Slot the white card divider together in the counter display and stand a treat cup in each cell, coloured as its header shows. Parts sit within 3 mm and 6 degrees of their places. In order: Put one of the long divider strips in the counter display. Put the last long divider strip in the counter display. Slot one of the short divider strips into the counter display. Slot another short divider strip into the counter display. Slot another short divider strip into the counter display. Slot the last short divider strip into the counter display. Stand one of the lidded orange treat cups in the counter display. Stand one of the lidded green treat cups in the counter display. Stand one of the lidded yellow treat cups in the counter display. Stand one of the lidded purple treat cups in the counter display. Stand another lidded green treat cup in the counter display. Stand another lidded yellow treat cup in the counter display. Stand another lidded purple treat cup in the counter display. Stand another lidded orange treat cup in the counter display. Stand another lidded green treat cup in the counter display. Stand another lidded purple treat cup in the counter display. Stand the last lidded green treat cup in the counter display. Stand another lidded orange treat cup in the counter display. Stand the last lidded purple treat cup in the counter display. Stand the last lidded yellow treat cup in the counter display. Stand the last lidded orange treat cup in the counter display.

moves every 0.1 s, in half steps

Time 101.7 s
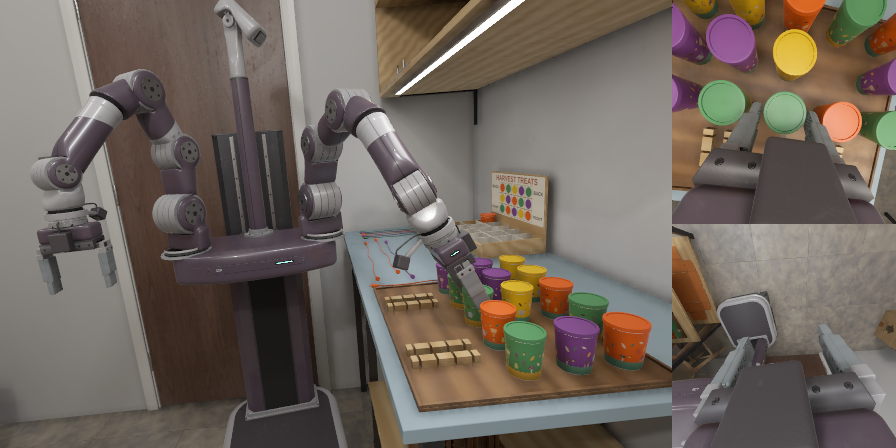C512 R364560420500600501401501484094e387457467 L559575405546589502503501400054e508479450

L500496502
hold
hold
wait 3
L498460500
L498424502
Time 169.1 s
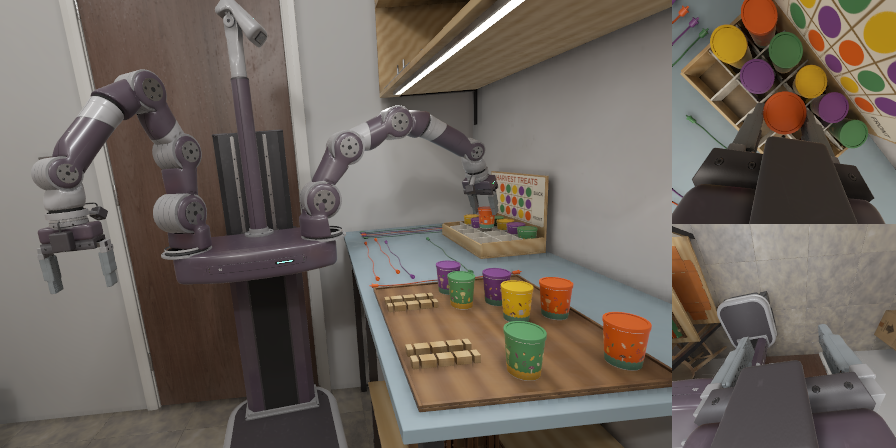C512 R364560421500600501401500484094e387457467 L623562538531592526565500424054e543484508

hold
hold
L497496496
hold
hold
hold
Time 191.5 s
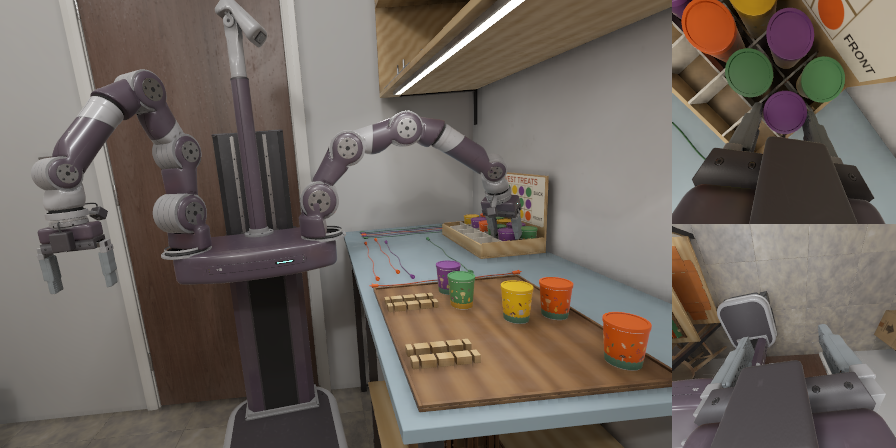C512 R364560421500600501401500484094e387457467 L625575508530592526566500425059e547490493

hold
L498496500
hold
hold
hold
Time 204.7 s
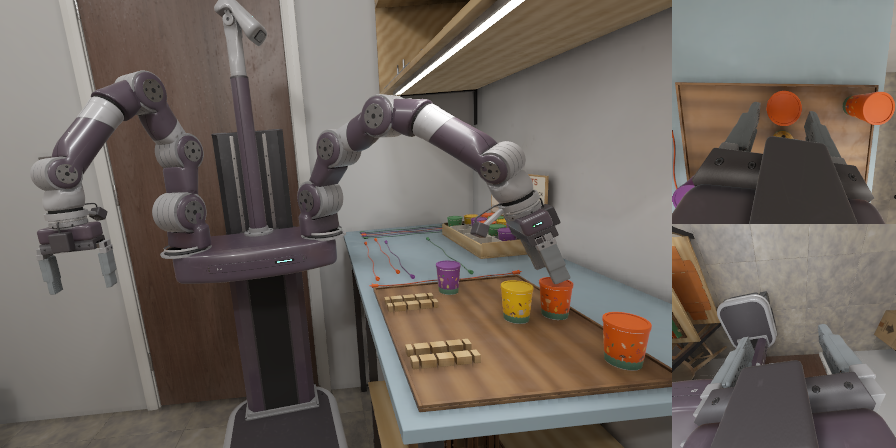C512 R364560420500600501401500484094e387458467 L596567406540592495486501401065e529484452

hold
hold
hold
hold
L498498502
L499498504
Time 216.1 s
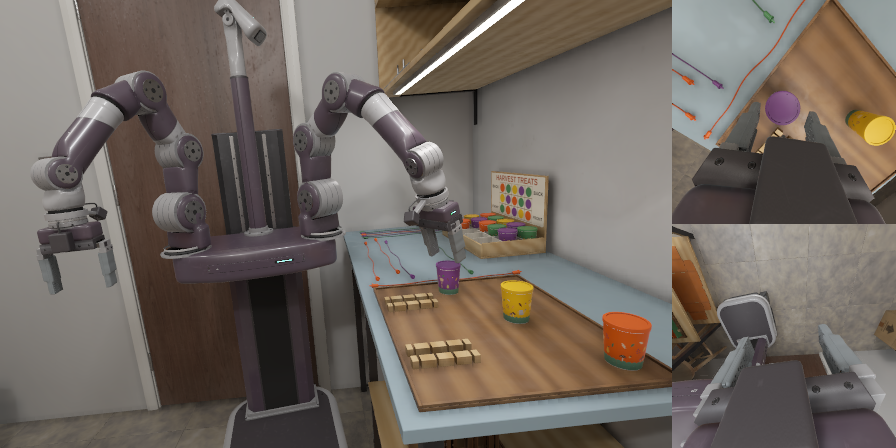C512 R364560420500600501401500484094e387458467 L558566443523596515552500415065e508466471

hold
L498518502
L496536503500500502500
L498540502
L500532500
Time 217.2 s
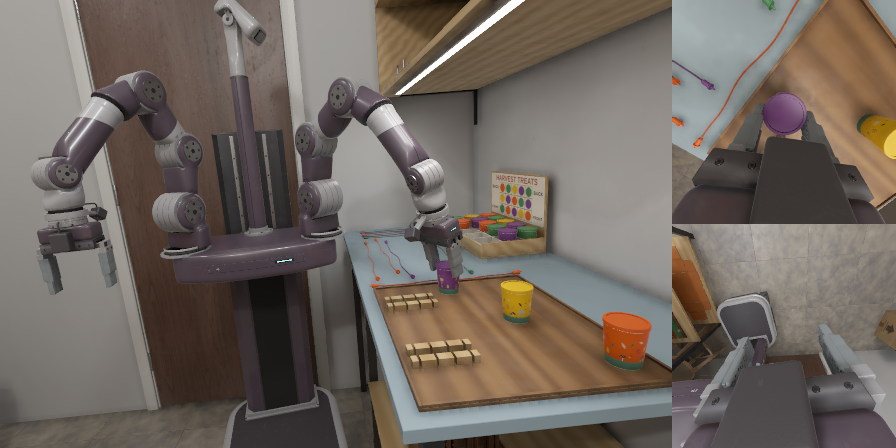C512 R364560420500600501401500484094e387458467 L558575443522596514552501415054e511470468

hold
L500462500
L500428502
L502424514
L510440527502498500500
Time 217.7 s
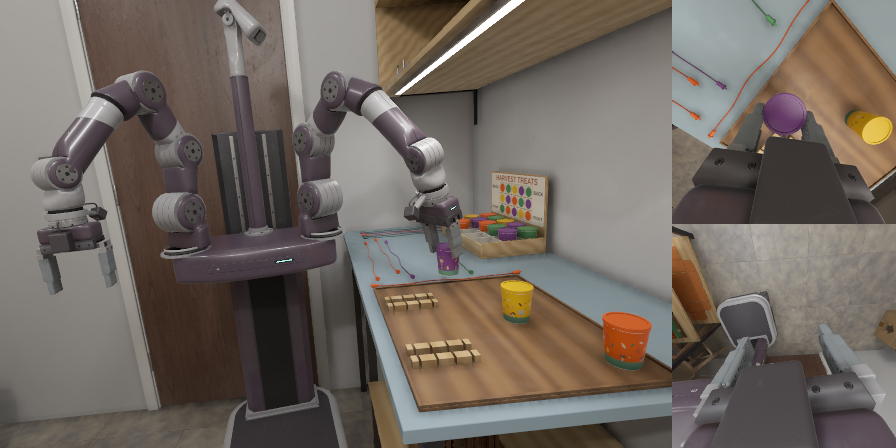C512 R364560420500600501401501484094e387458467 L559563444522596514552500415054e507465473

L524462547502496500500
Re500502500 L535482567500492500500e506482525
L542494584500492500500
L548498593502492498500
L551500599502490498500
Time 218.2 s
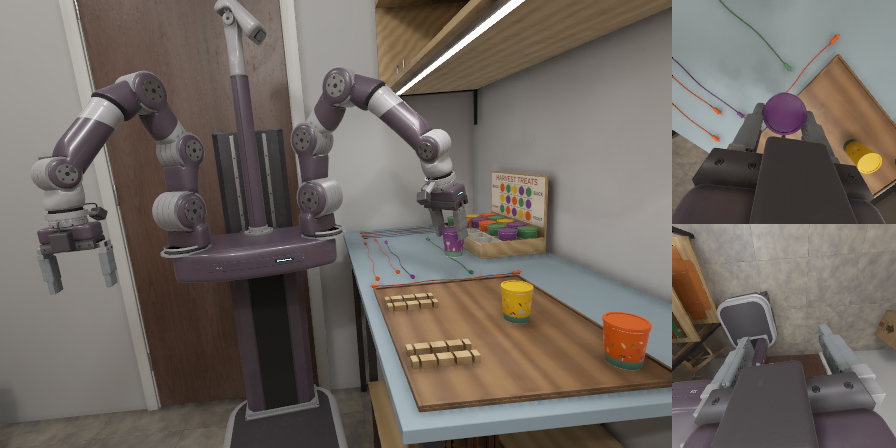C512 R364560420500600501401501484094e387458467 L569560464522596516558500418054e508462481

L549500601502490500500
L549500601502490500500
L551500599502490498500
L551498599502490498500
L549500599502490500500
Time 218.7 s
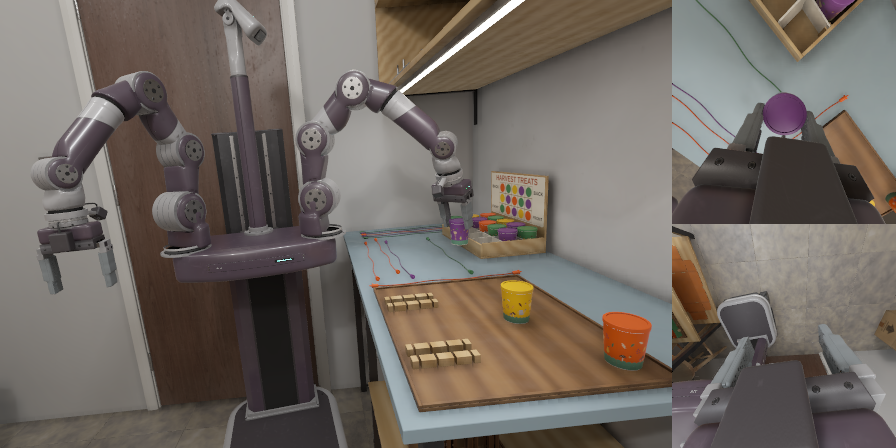C512 R364560420500600501401501484094e387458467 L582560490520597517565500424054e515463488

L551500601502492498500
L551500601502492498500
L549498599502490498500
L549498599502490498500
L549500599502490500500
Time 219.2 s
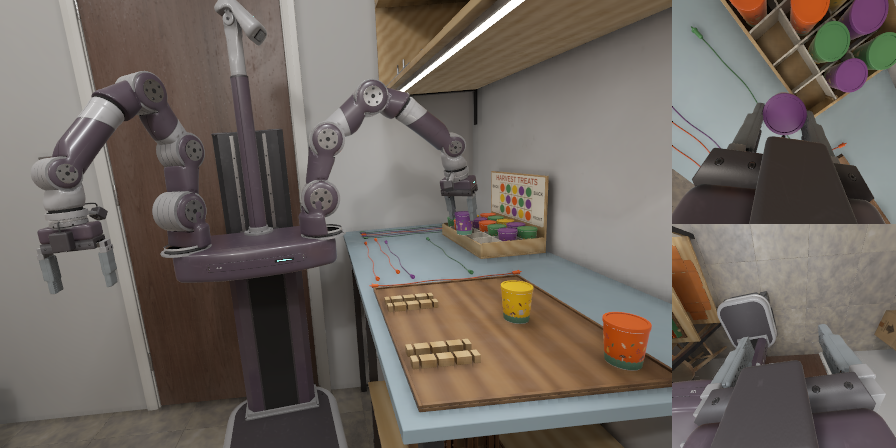C512 R364560421500600501401501484094e387458467 L594560514519597518570500429054e526467498

L549500597502490500500
L547502588502492498500
L541506574
L531508554
L520508535502498500500
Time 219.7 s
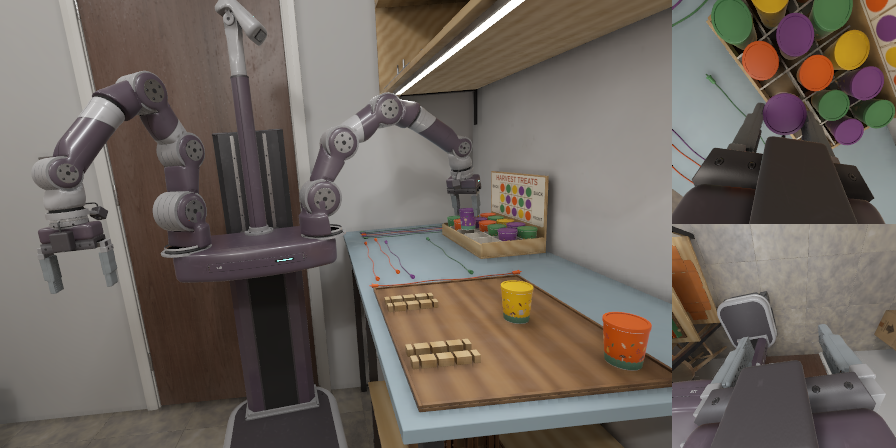C512 R364560421500600501401501484094e387458467 L607562536518597519574500433054e536475507

L511504516
hold
L498496498502500498500
hold
L498498498
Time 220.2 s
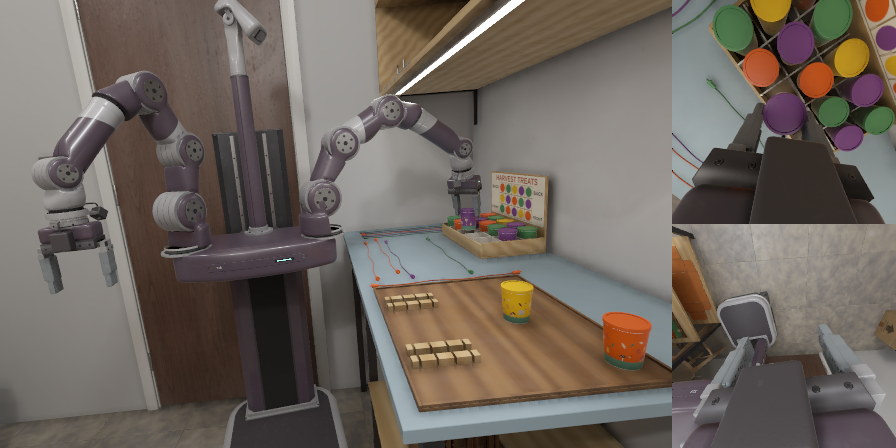C512 R364560421500600501401500484094e387458467 L607562537518596520575500433054e538476508

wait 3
L498496498
hold
L498498498
hold
hold
L500522502
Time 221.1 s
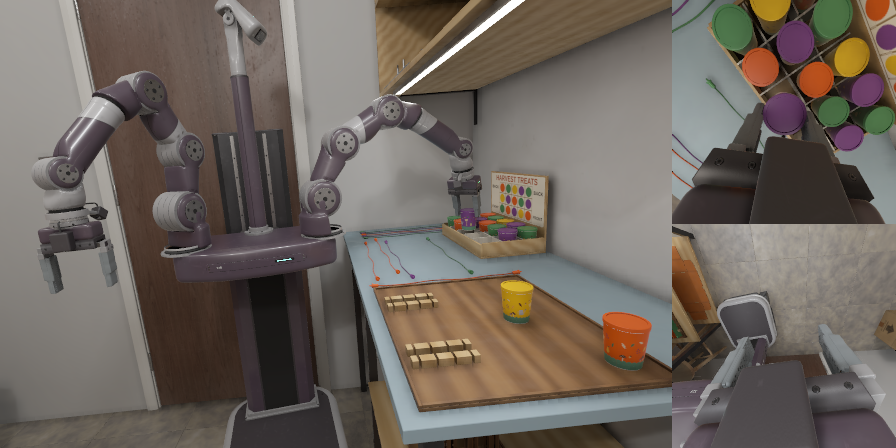C512 R364560421500600501401500484094e387458467 L607563537518596520575500433054e538476508

L501546504
L501550504
L501540504
L500526502
L498516500
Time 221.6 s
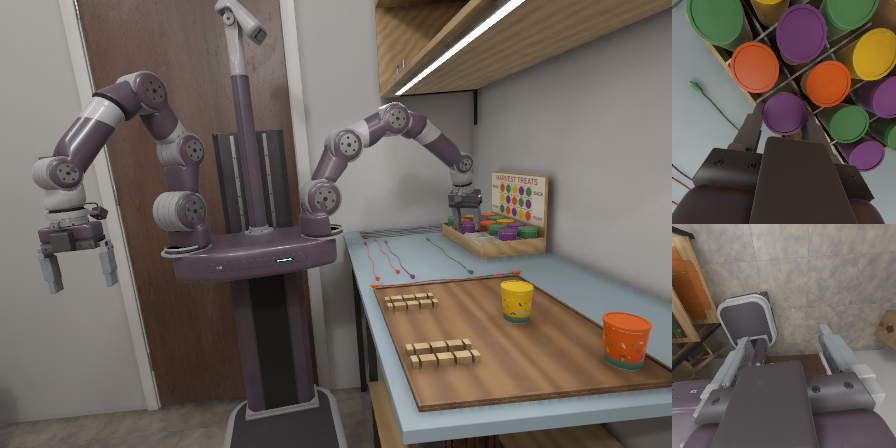C512 R364560421500600501401500484094e387458467 L608574538518596520575500434054e542482510

L500508500
L500506500500500500506
hold
hold
hold
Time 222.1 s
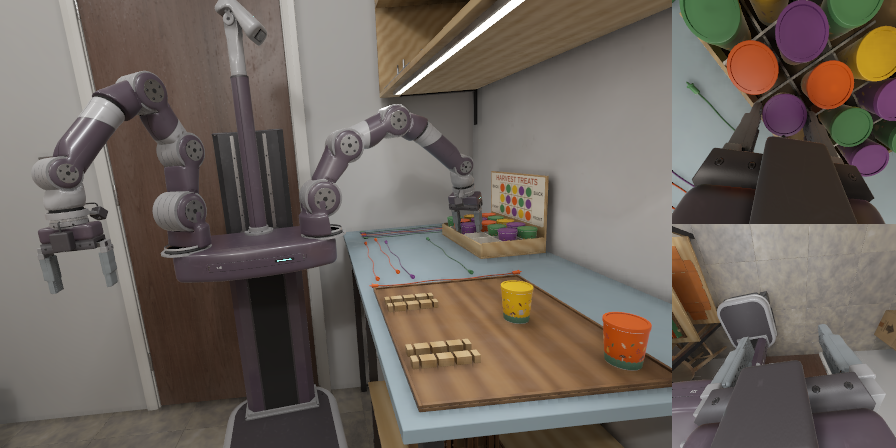C512 R364560421500600501401500484094e387458467 L608576538518596520575500434060e542483510

hold
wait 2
L488470488
L477444471
L471438450502506498500
L472452430502512498500
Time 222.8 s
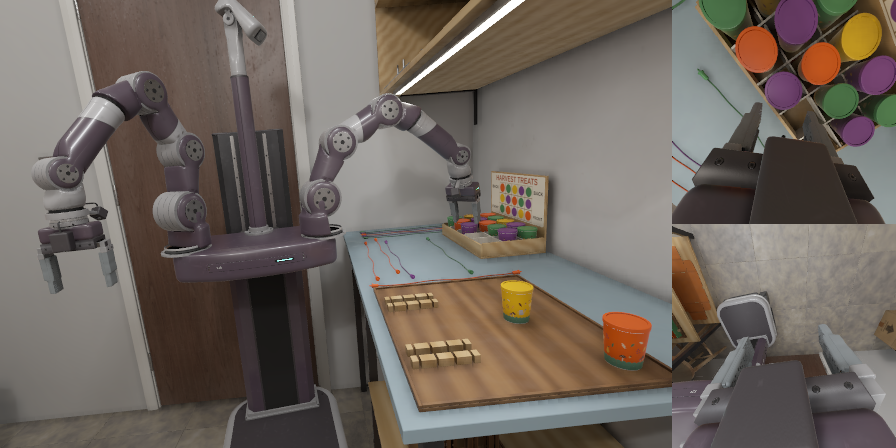C512 R364560421500600501401500484094e387458467 L605567533519596520574500432060e536476506

L475474409500516498500
L477490396500520498500
L478498390500524498500
L477498388500524498500
L475498389500522498500
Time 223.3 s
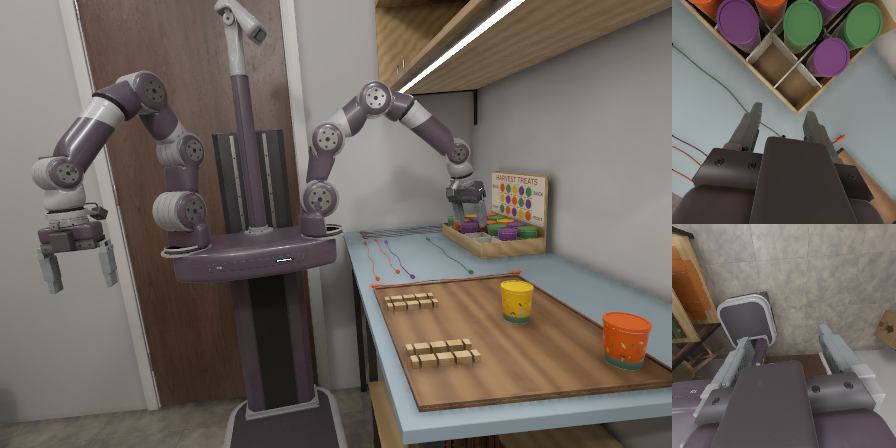C512 R364560421500600501401500484094e387458467 L598564504525595517558499419060e528469495

L475498389502524498500
L477498388500524498500
L477498388499524496500
L475498389499524496500
L475498389500524498500
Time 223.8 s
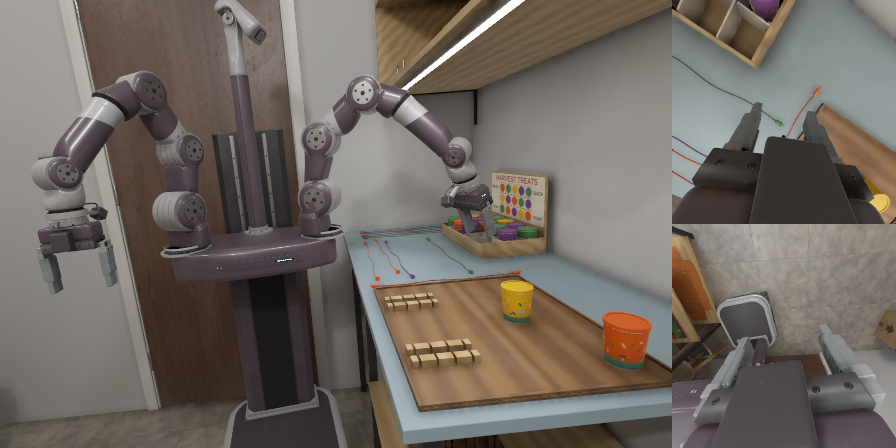C512 R364560420500600501401500484094e387458467 L592563474532594513539499408060e522467484

L476498390500522498500
L476498390500522498500
L475498389499524496500
L477498388499524496500
L477500388500524498500
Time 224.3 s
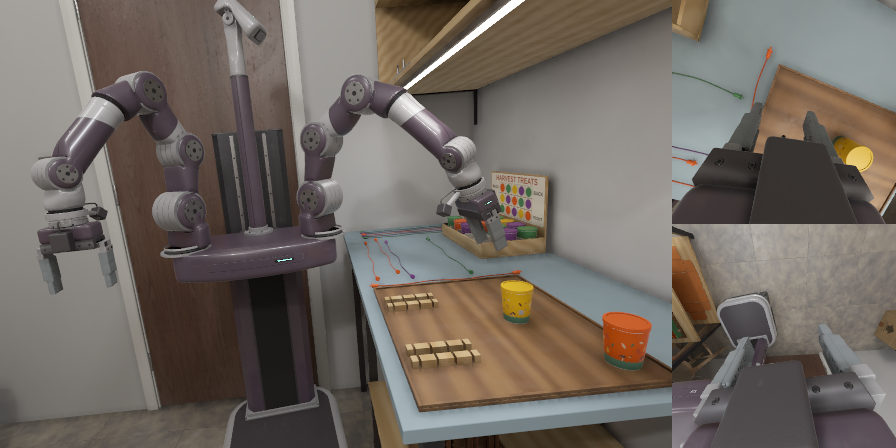C512 R364560420500600501401500484094e387458467 L587563449536593508522500402060e519468473

L477500388500524498505
L475502389499524496500
L474502389499524496500
L474506391500524498500
L476508394500522498500
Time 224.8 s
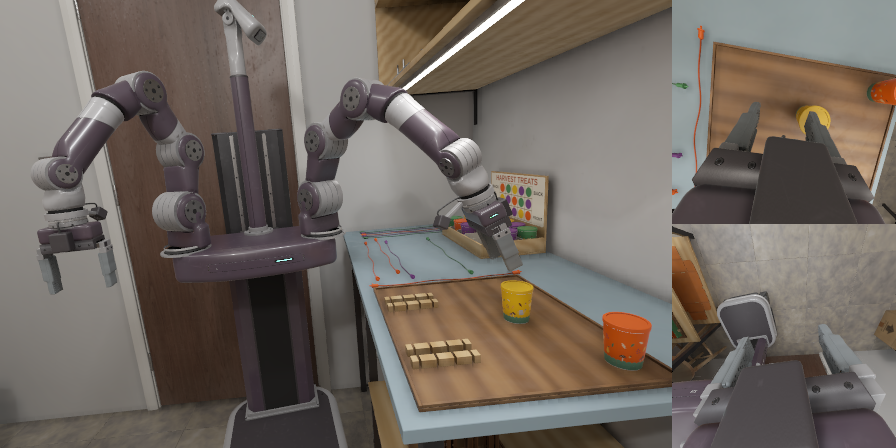C512 R364560420500600501401500484094e387458467 L580564417539592500498501400065e518473460

L481512412498514498500
L485514436
L490508465
hold
hold
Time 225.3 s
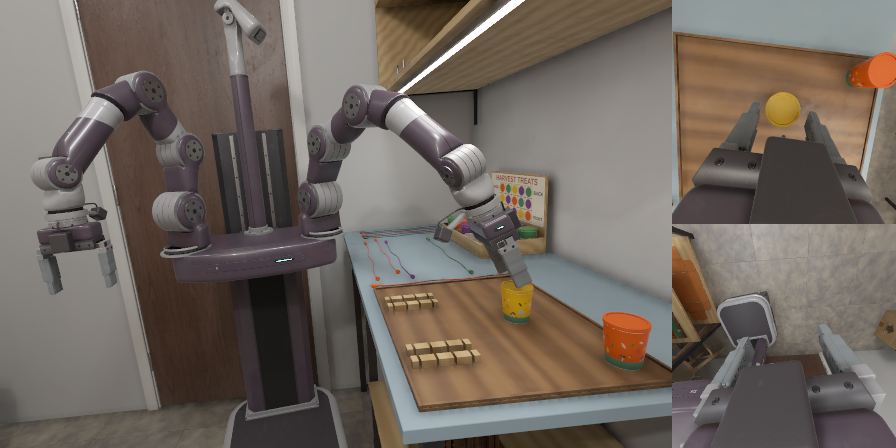C512 R364560420500600501401500484094e387458467 L578567405540592498494500400065e519478452

hold
hold
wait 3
L501498504
hold
hold
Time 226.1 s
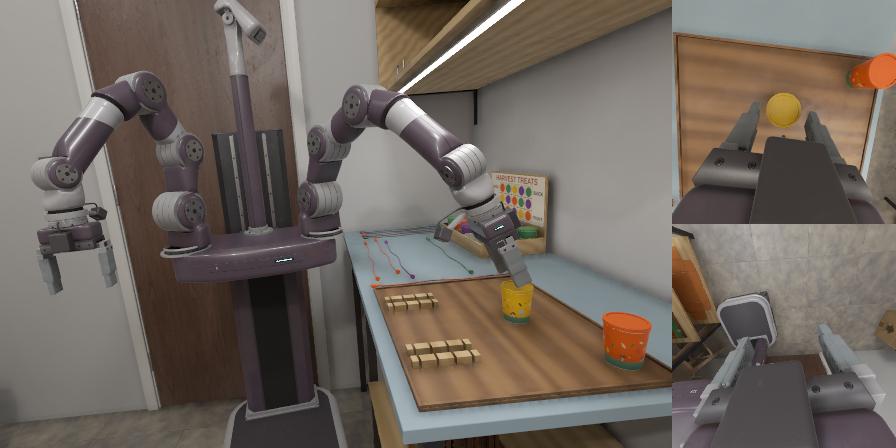C512 R364560420500600501401500484094e387458467 L578567405540592498494500400065e519478452

L498498500
L498506500
L498524500502502500500
L498534500
L498532500
L498522502
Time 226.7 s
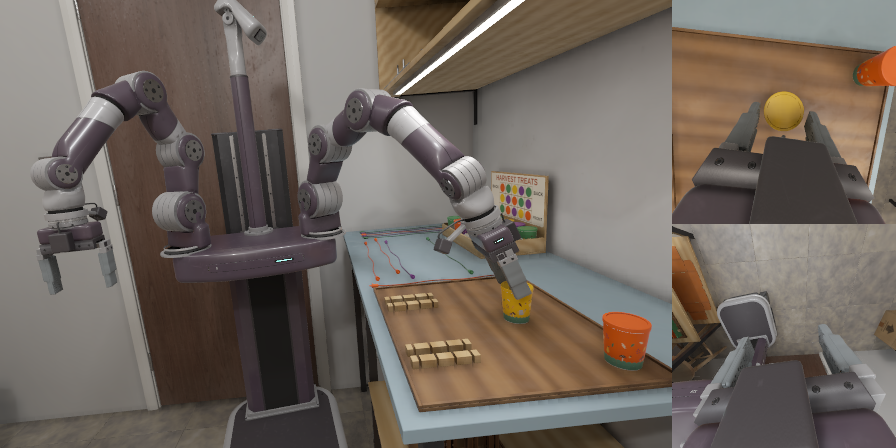C512 R364560420500600501401500484094e387458467 L578573405540592498494501400065e520481450

L498512502
L500504502498500498487
L500498502
L498496502500500500500
hold
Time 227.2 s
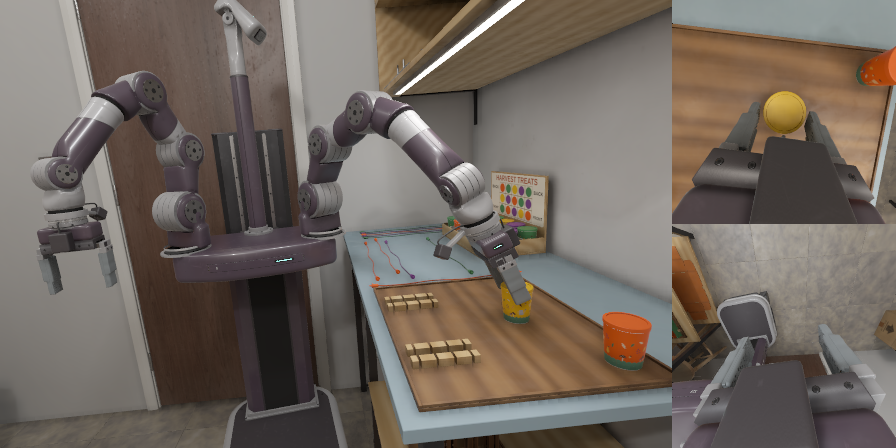C512 R364560420500600501401500484094e387458467 L578575405541591498493500400065e520481450

hold
hold
hold
hold
hold
L500462502
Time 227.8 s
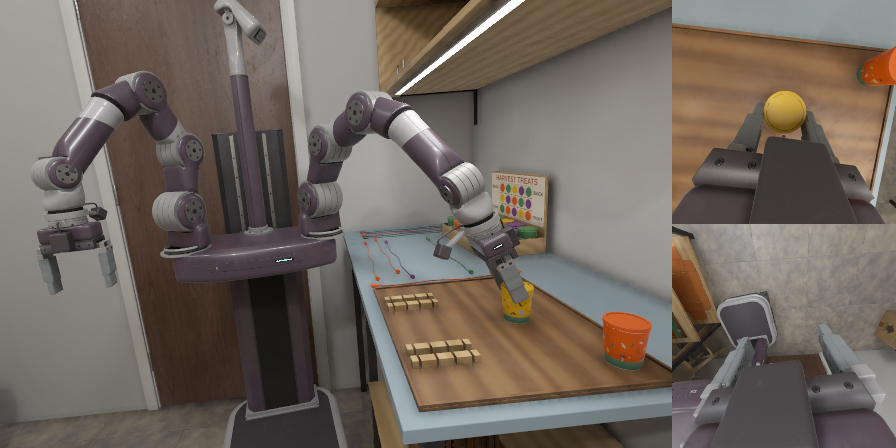C512 R364560420500600501401500484094e387458467 L578575405540592498493501400054e520481450

L501428504
L502422514500496500500
L505438530500494500500
L511464553500490500500
L519482576500486500500
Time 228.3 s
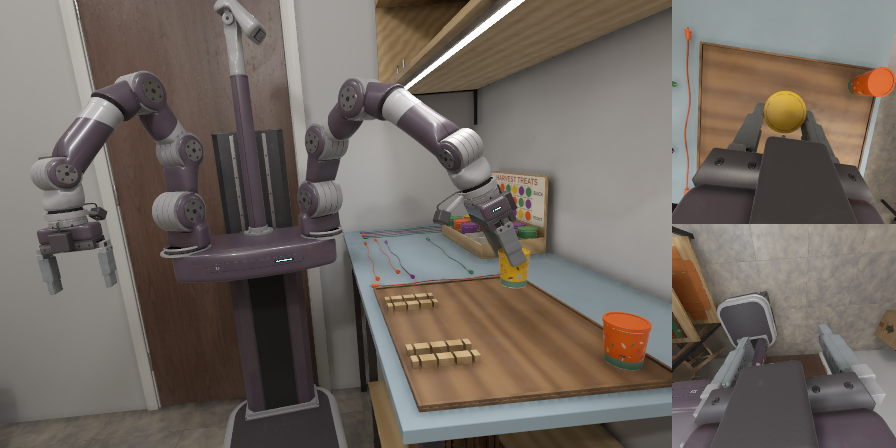C512 R364560420500600501401501484094e387458467 L579560411540591499498500400054e517473457

L524494593500482500500
L526498605500478500500
L525498611500476500500
L525500611502476500500
L526500611502478500500
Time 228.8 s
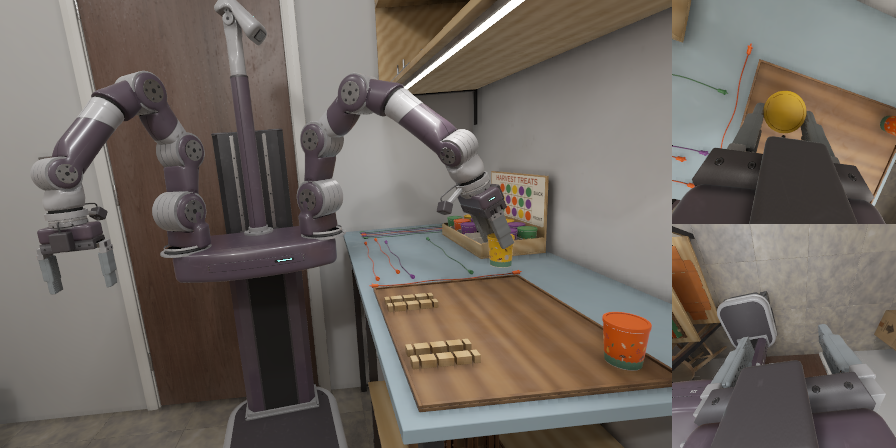C512 R364560420500600501401501484094e387458467 L587559441539592508519500402054e517468469

L526500611502478500500
L525500611502478500500
L526498611500478500500
L526498611500476500500
L526498611502476500500
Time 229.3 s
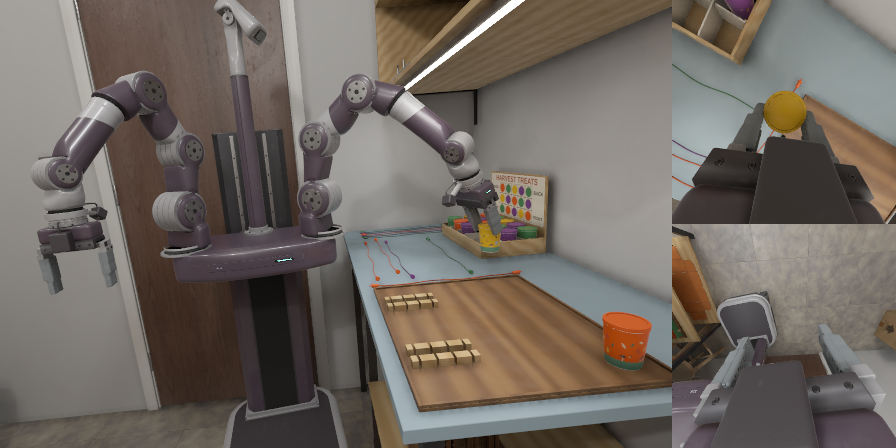C512 R364560420500600501401501484094e387458467 L594559470537592515538500408054e519467480

L524498610502478500500
L524498610502478500500
L526498611502478498500
L526500611502478498500
L525500611502478500500
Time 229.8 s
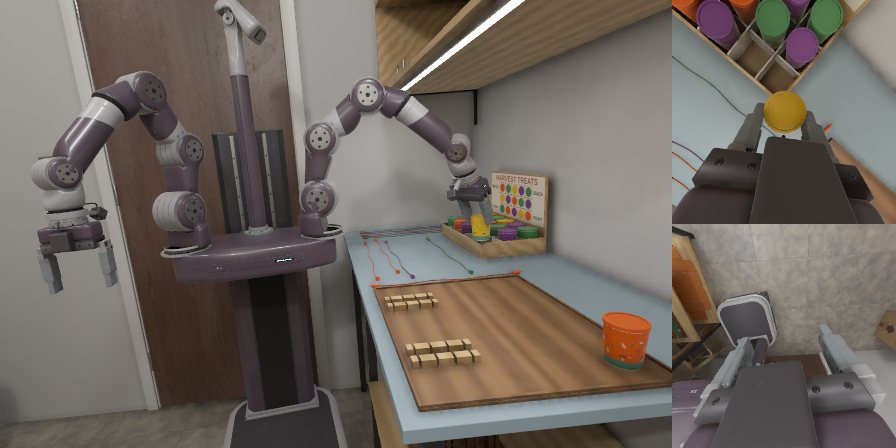C512 R364560421500600501401501484094e387458467 L600560499533592522556500417054e524467490

L524500608502478500500
L526502597502480500500
L526504585502486500500
L522508561502492500500
L516508536
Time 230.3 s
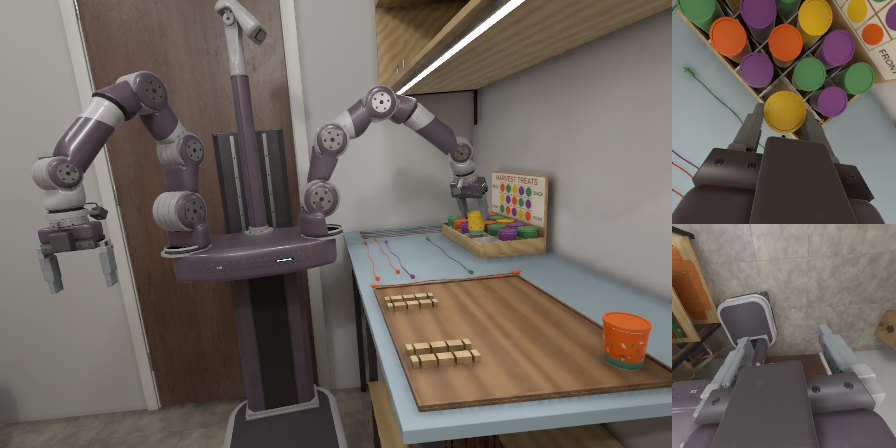C512 R364560421500600501401501484094e387458467 L607561520529592526566500425054e531471498

L509504517
hold
hold
L498498498500500498500
hold
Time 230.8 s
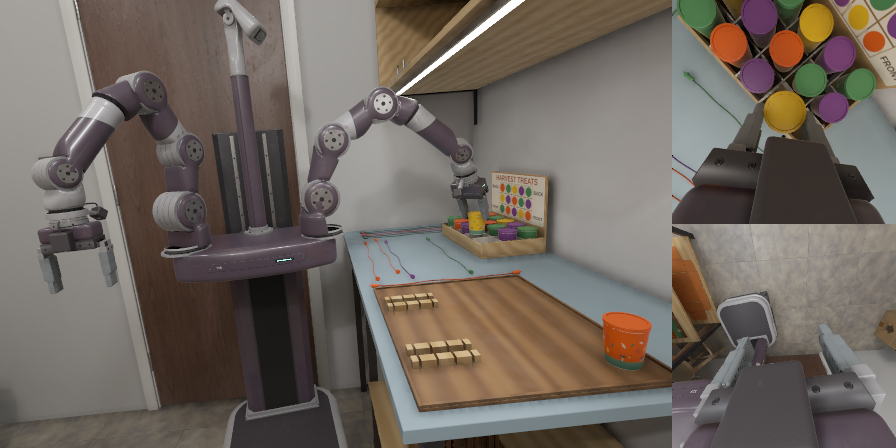C512 R364560421500600501401500484094e387458467 L608562522530592526566500425054e532472499

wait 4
L498496498
hold
hold
hold
L501522504
L503546508
L503552506
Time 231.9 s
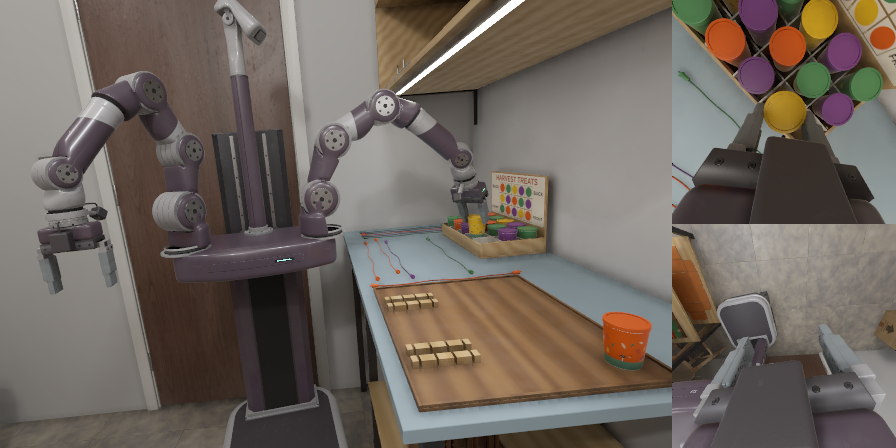C512 R364560421500600501401500484094e387458467 L608565522530592526566500425054e534475500

L503542504
L500528502500500500500
L500514500
L498508500
L498506500500500500506
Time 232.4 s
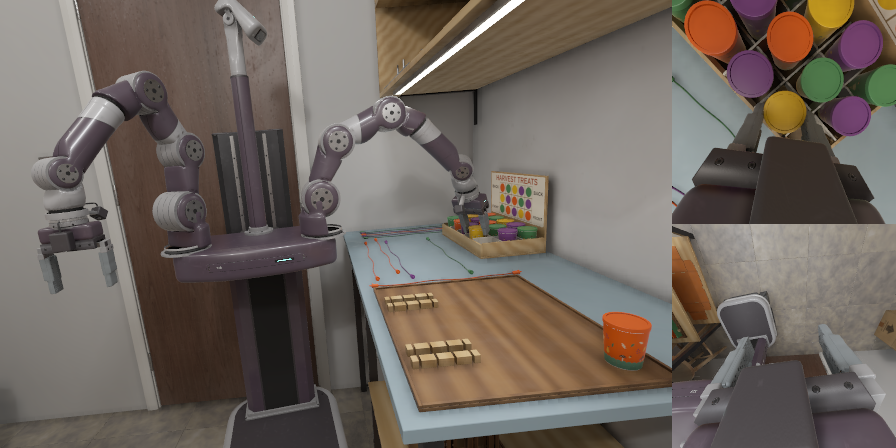C512 R364560421500600501401500484094e387458467 L609574523530592526566500425054e538478500

L498504500
hold
hold
hold
hold
L488468488
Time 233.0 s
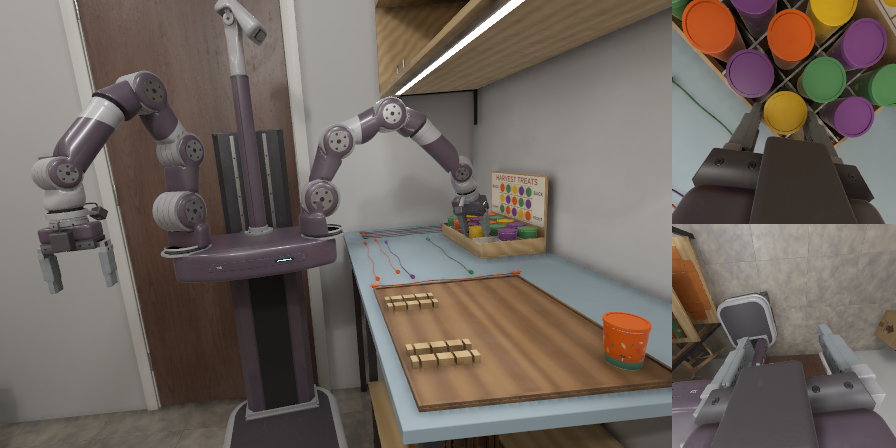C512 R364560421500600501401500484094e387458467 L609575523530592526566500425060e538479500

L475440474500502500500
L473438448500508498500
L477456423500516498500
L488478401502522498500
L494492388502528498500
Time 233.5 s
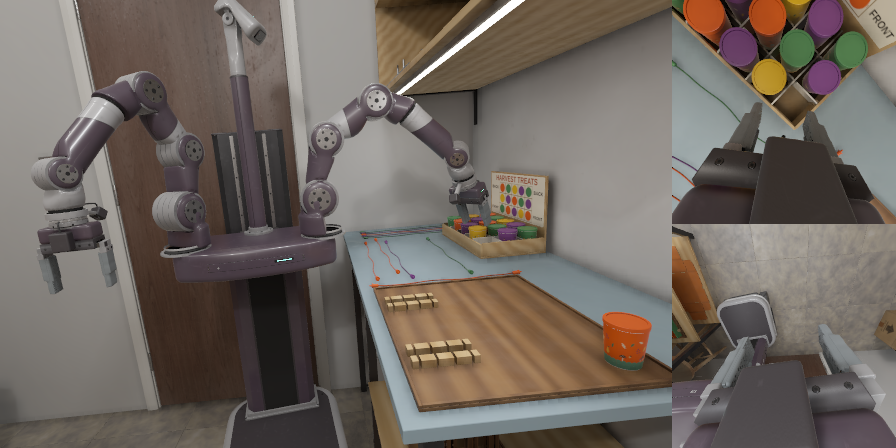C512 R364560421500600501401500484094e387458467 L604563507534591524558500418060e528470493

L495500383500530498500
L495500381498530498505
L495500381498532498500
L495500381499532496500
L495500381499530496500
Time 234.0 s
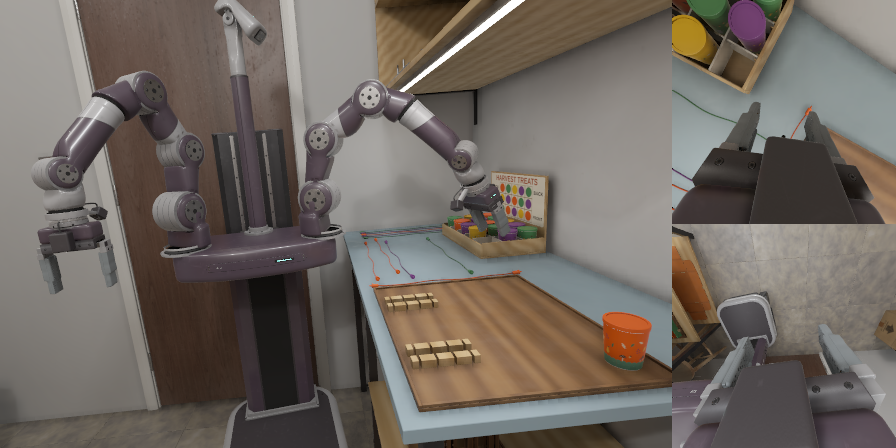C512 R364560420500600501401500484094e387458467 L603564476542590514533499406065e525470483

L495498381497530496500
L493498382497532496500
L493500382499532496500
L493500382499532496500
L493500382500532498500
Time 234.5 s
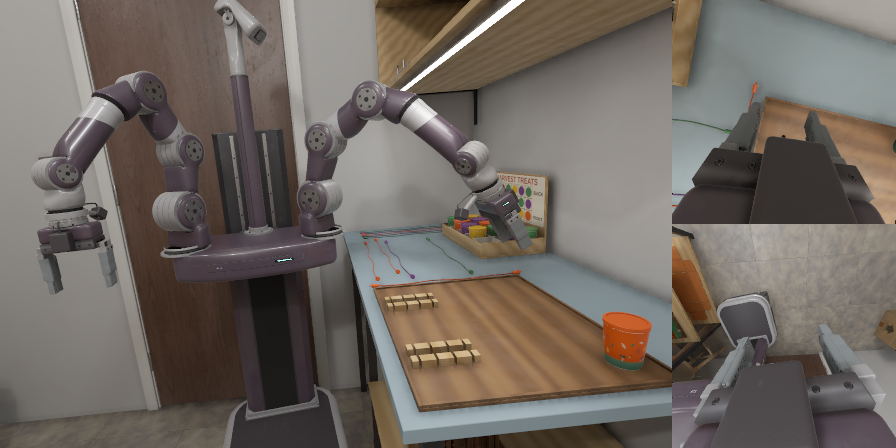C512 R364560420500600501401500484094e387458467 L602564445547588502506499400065e525473472

L493500382498530498500
L493498382497530496500
L493498382499532496500
L493498382499532496500
L491500382497532496500
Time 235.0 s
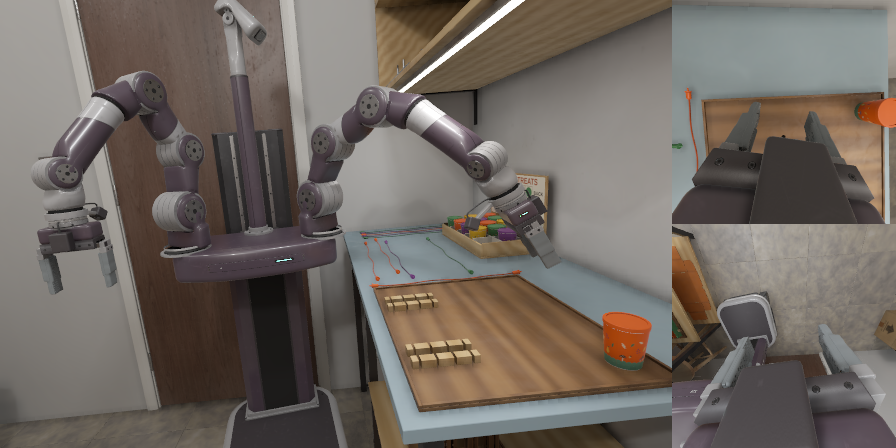C512 R364560420500600501401500484094e387458467 L600564414547587489479499402065e527479459

L491500384497532496500
L491498384499530496500
L491498384499530494500
L491500384499532494500
L492500388497530496500
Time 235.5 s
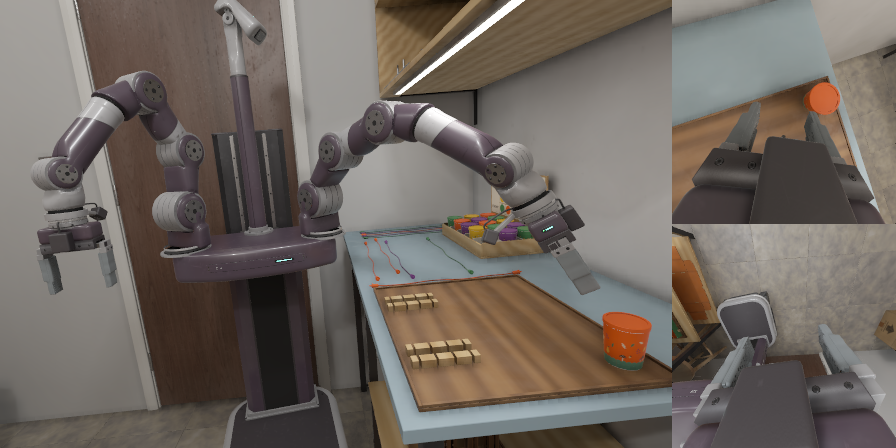C512 R364560420500600501401500484094e387458467 L598564383545586476453500412065e529489445

L493506406498520498500
L495510432
L496508462
hold
hold
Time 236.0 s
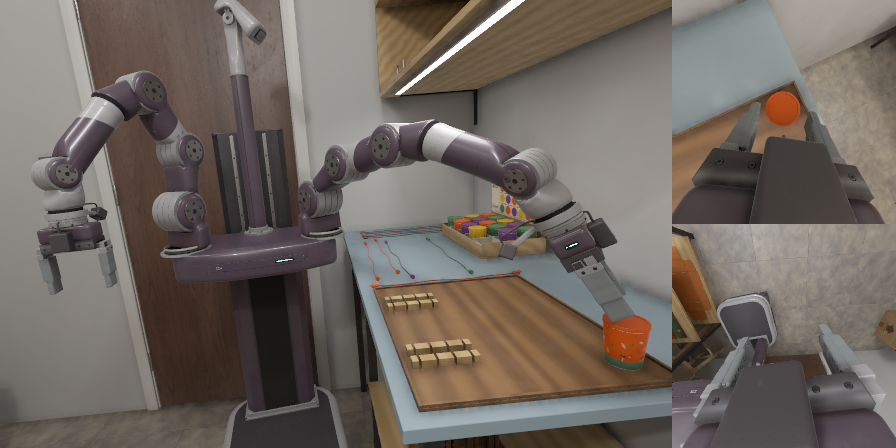C512 R364560420500600501401500484094e387458467 L597566367543585472445500416065e531500437

hold
hold
hold
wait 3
L502506502
L506516501
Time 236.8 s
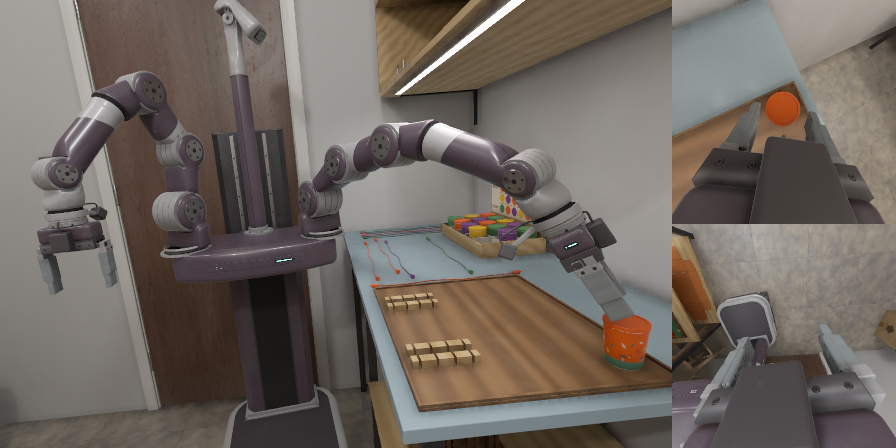C512 R364560420500600501401500484094e387458467 L598567367544585471445500416065e531501437

L506524499
L502526500
L498522502
L498518502500502498500
L498512502
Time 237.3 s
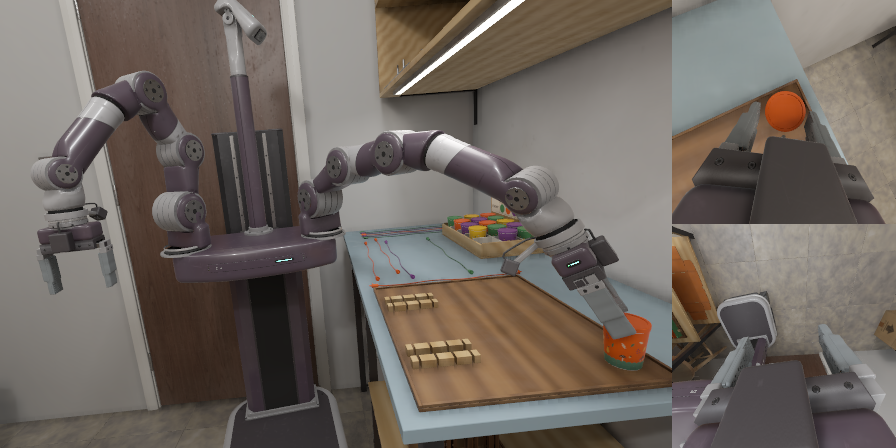C512 R364560420500600501401500484094e387458467 L599574367544585471445500417065e532504436

L498506500500500500487
hold
hold
L498496502
hold
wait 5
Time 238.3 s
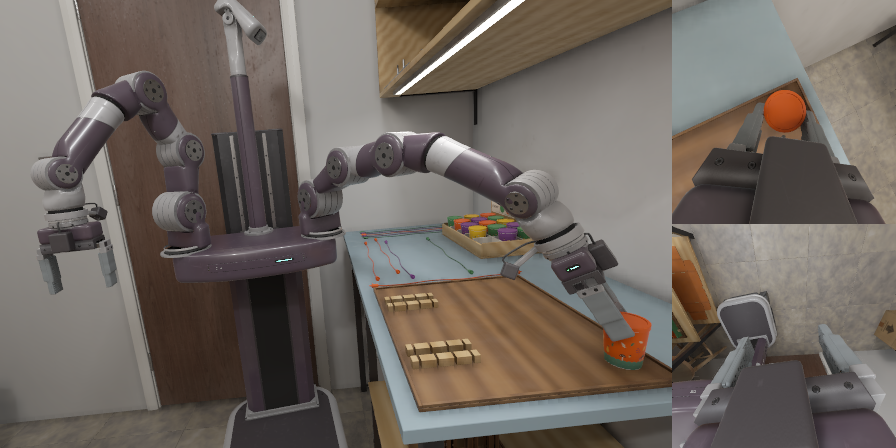C512 R364560420500600501401500484094e387458467 L599575367544585471445500417054e532505436

L498496502
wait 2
L498496502
hold
L498490500
L498460500
L499430504
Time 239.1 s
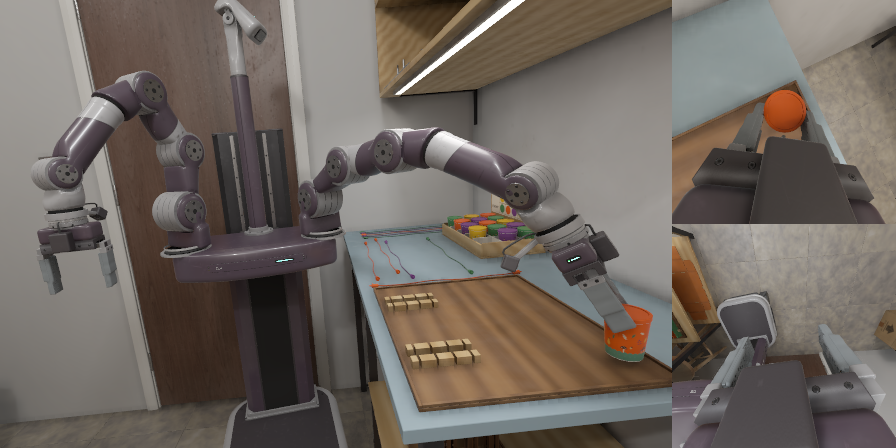C512 R364560420500600501401500484094e387458467 L599569367544585471445500417054e532503436

L499426518500496500500
L500440535500490500500
L504462558500484500500
L505484582500478500500
L507494602500472500500
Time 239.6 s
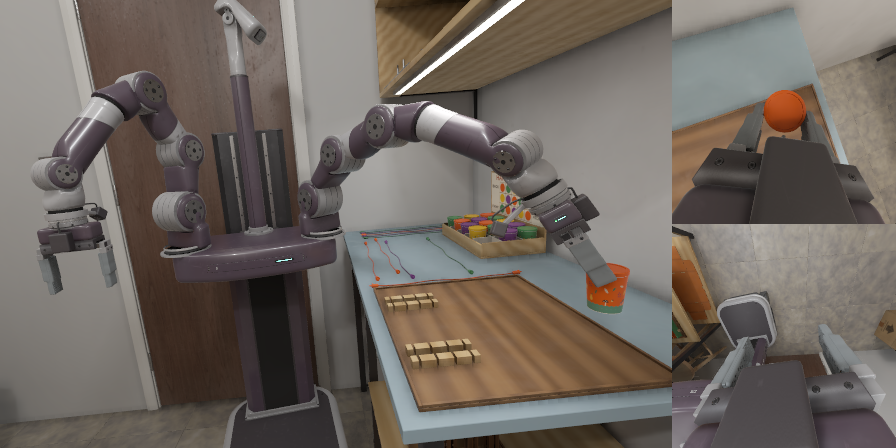C512 R364560420500600501401500484094e387458467 L599559382547585477456500410054e529490443

L506498612500468500500
L507498618500466500500
L507498618500466502500
L507500618502466502500
L507500618502466500500
